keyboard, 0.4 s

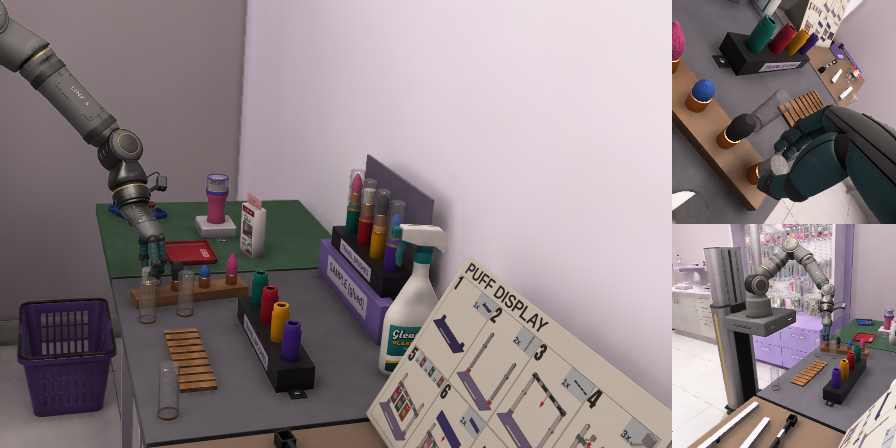R -279 557 1322, 0 100 0, 59 0 -81, 29, tips 13 18 105, 18 60 105, 4 60 105. Base. Camera 623, 3 32 95, 100 -9 0

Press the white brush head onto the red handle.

> f14 s1
